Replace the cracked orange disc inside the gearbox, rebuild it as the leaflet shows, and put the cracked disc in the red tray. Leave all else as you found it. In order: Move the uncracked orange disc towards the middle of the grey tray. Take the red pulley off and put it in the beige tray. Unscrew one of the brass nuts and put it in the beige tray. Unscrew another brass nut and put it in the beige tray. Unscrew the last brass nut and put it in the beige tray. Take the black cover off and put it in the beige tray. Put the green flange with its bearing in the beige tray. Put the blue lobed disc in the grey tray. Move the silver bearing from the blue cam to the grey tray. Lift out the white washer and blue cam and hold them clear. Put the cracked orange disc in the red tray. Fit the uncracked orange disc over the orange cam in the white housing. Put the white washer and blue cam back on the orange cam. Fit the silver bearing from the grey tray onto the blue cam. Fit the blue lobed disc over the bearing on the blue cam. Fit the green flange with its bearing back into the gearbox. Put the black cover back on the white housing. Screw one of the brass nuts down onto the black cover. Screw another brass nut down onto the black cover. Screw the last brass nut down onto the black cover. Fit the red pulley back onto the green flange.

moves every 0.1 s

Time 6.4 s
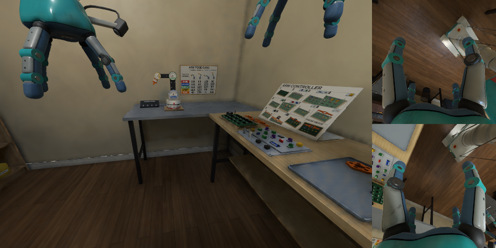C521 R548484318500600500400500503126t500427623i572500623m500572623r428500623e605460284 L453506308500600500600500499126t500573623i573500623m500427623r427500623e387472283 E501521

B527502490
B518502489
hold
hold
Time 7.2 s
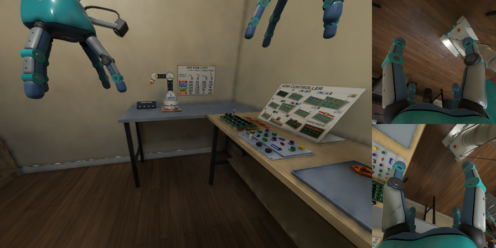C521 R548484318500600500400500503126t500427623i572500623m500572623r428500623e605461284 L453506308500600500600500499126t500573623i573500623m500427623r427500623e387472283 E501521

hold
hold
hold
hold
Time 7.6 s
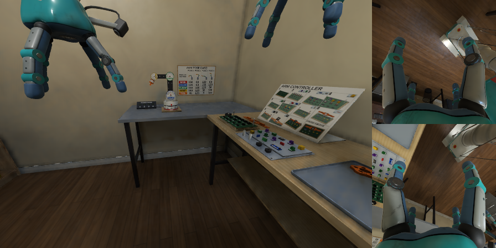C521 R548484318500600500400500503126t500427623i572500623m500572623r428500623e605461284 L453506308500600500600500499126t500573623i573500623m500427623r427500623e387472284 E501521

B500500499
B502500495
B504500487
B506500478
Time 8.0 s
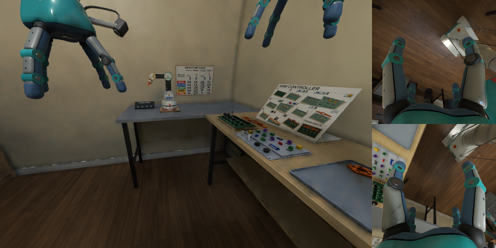C521 R548484318500600500400500503126t500427623i572500623m500572623r428500623e604461285 L453506308501600500600499499126t500573623i573500623m500427623r427500623e386472282 E501521

B508499470
R501498498 L501498499 B511498464
L501499500 B513497459
B515495452
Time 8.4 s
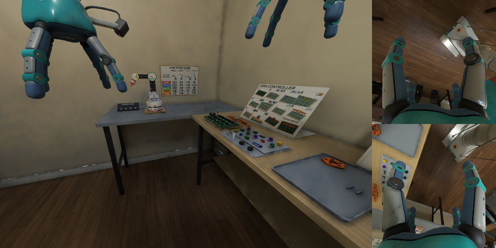C521 R548484318500600500400500503126t500427623i572500623m500572623r428500623e605461285 L453506308501600500600499499126t500573623i573500623m500427623r427500623e387472284 E501521

R501500500 B517494447
B519492447
B521489450
B523487450
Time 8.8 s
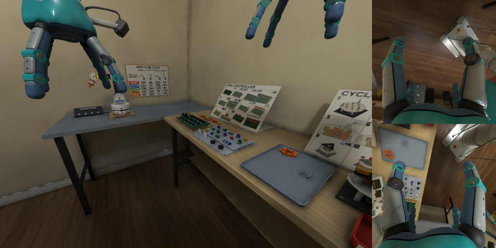C521 R548484318500600500400500503126t500427623i572500623m500572623r428500623e603461286 L453506308500600500600500499126t500573623i573500623m500427623r427500623e385472280 E501521

B523485449
B525483447
R501498499 L501498499 B527480446
B528478443
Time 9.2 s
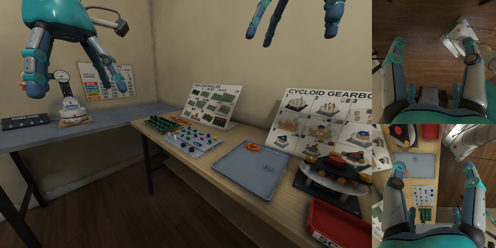C521 R548484318500600500400500503126t500427623i572500623m500572623r428500623e603461286 L453506308500600500600500499126t500573623i573500623m500427623r427500623e385472279 E501521

B529476438
B529474439
L501499500 B529471440
B528469442
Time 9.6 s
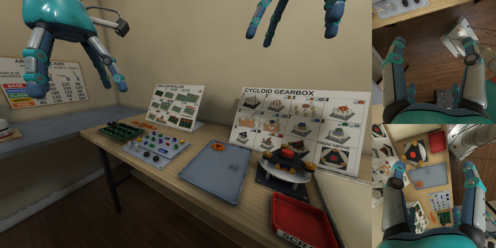C521 R548484318500600500400500503126t500427623i572500623m500572623r428500623e603461286 L453506308501600500600499499126t500573623i573500623m500427623r427500623e385472279 E501521

B528466442
B527464445
B525462447
B523459450
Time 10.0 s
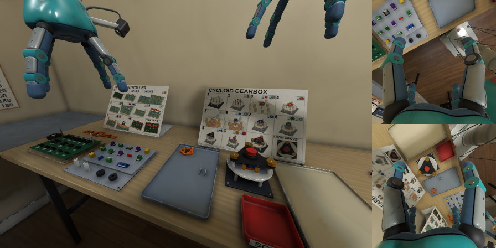C521 R548484318500600500400500503126t500427623i572500623m500572623r428500623e605461284 L453506308500600500600500499126t500573623i573500623m500427623r427500623e387472284 E501521

B522457454
B521454459
B519452463
L500499499 B516450468
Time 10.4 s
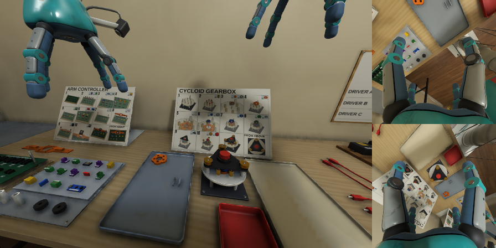C521 R548484318500600500400500503126t500427623i572500623m500572623r428500623e604461285 L453506308500600500600500499126t500573623i573500623m500427623r427500623e386472280 E501521

B514448474
B512446481
B509445487
B506443494
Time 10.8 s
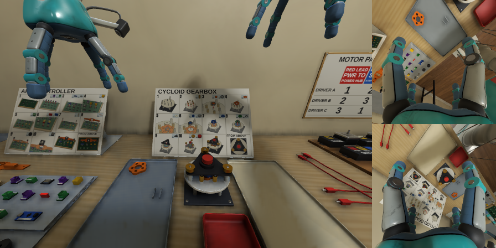C521 R548484318500600500400500503126t500427623i572500623m500572623r428500623e605461284 L453506308500600500600500499126t500573623i573500623m500427623r427500623e387472284 E501521

B504442501
B502441508
B500440515
hold
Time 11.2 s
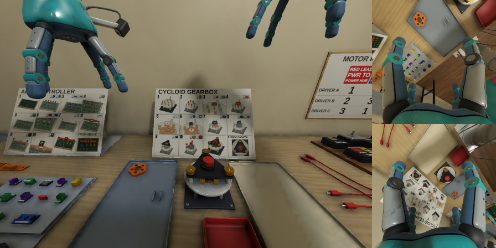C521 R548484318500600500400500503126t500427623i572500623m500572623r428500623e606461282 L453506308500600500600500499126t500573623i573500623m500427623r427500623e388472286 E501521

hold
hold
hold
hold
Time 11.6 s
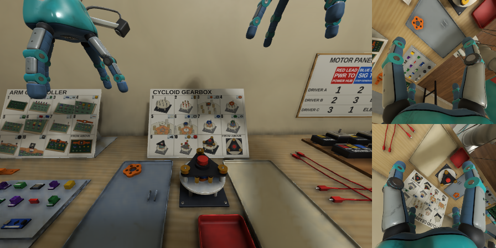C521 R548484318500600500400500503126t500427623i572500623m500572623r428500623e604461284 L453506308500600500600500499126t500573623i573500623m500427623r427500623e387472283 E501521

hold
L498498497
hold
hold
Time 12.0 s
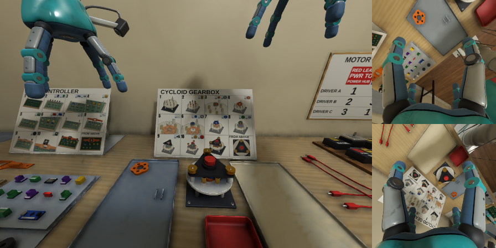C521 R548484318500600500400500503126t500427623i572500623m500572623r428500623e605461285 L453506308501600500600499499126t500573623i573500623m500427623r427500623e387472283 E501521

B500500500
R500499500 L500499500 E492512
R496498499500499500500 L496499497 E478535
R496498499 L497498497500499500500 E462559
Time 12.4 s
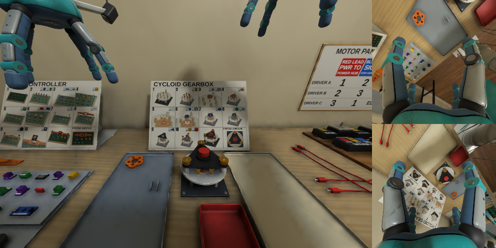C525 R542482321500600500400500497126t500427623i572500623m500572623r428500623e602459290 L448504305500600500600499504126t500573623i573500623m500427623r427500623e384470278 E498525

E457567
E466553
hold
R501498497
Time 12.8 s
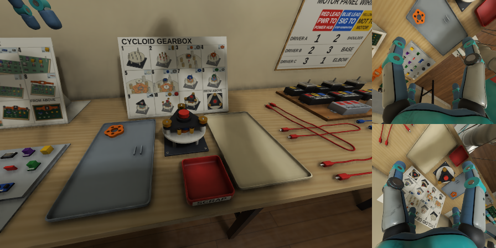C537 R529477326500600500401500483126t500427623i572500623m500572623r428500623e592454304 L438499298501600500598499518126t500573623i573500623m500427623r427500623e378465262 E490537

R502499498500501500500 L501499500
L501499501
hold
R501498499
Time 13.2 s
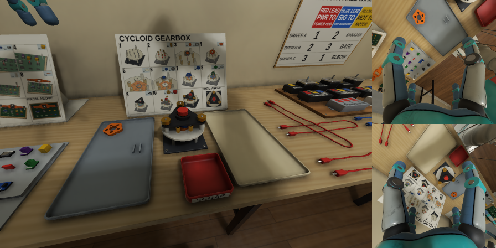C538 R529477326500600500401500483126t500427623i572500623m500572623r428500623e591453304 L438499298500600500598500519126t500573623i573500623m500427623r427500623e378464261 E490538

L501498499
Li502500499r498500499
R501499499 Li509500496r491500496
Li514500492r486500492
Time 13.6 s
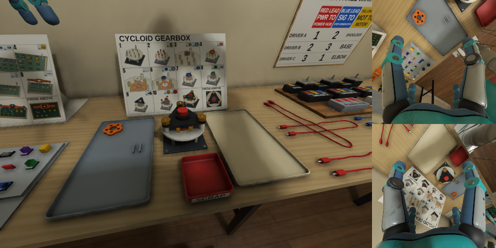C538 R529477326500600500401500483126t500427623i572500623m500572623r428500623e592453304 L438498298500600500598500519126t500573623i578500621m500427623r422500621e378464262 E490538

Li515500491r485500491
Li513500491r487500491
Li512500491r488500491
Li508500494r492500494
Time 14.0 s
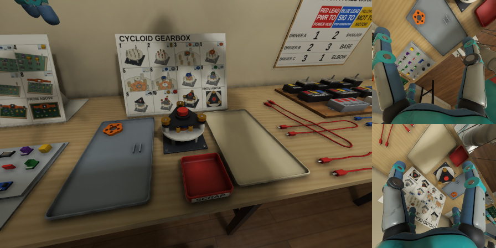C538 R529477326500600500401500483126t500427623i572500623m500572623r428500623e592453304 L438498298500600500598500519126t500573623i592500612m500427623r408500612e378464262 E490538

hold
L500499499t500498500m500502500
L500507502500498500500t500490500m500510500e500501500
L500518507500493500500t500488500m500512500e499499499
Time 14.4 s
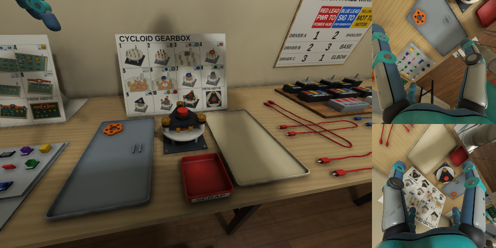C538 R529477326500600500401500483126t500427623i572500623m500572623r428500623e592454304 L438501299500600500598500521119t500566624i597500608m500434624r403500608e378465262 E490538

L500528512500488500500t500489500m500511500e501506502
L499536516501484500500t500492500m500511500e502514503
L499542519501482500500t500494500m500511500
L499545520500481500500t500495500m500511500
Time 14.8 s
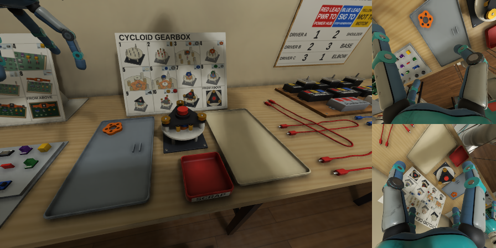C538 R529476326500600500401500483126t500427623i572500623m500572623r428500623e592453304 L437517307500600500589500545095t500555624i597500608m500447624r403500608e379469263 E490538

L499546521500480500500t500495500m500511500
L499547520501480500500t500494500m500511500
L499547520501480501500t500492500m500511500
L499547520501480501500t500492500m500512500
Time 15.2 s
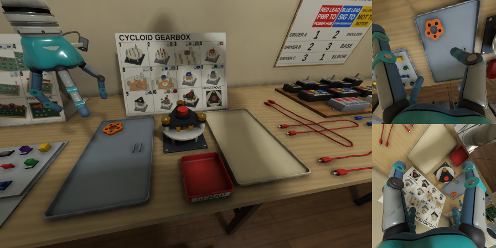C538 R529476326500600500401500483126t500427623i572500623m500572623r428500623e592453304 L437536316500600500574500567077t500549624i597500608m500458624r403500608e384480266 E490538

L499545520501481500500t500492500m500512500
L499542519501482499500t500493500m500513500
L499536516501485500500t500488500m500513500
L499528512501488500500t500488500m500513500
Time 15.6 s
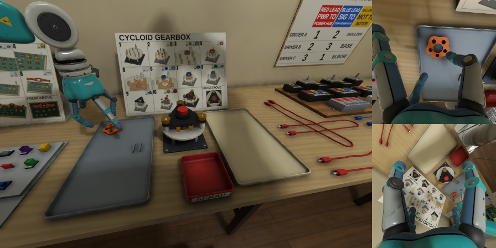C538 R529476326500600500401500483126t500427623i572500623m500572623r428500623e592453304 L436557325500600500552500586048t500536624i597500608m500474624r403500608e390491269 E490538

L500516507501492500500t500487499m500507499
L500505502t500486499m500506499
Lt500489499m500503499
Lt500489495i498500501m500520491r502500501
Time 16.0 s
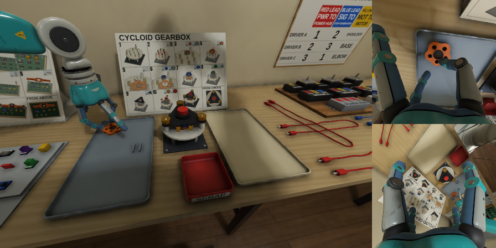C538 R529476326500600500401500483126t500427623i572500623m500572623r428500623e591453304 L436560326500600501547500588025t500521623i596500608m500482623r404500608e392493269 E490538

Lt500497500i499500500m500501500r501500500
Lt500492497i499500501m500511495r501500501
Lt500505503i502500499m500492504r498500499
Lt500499500i501500500m500501500r499500500
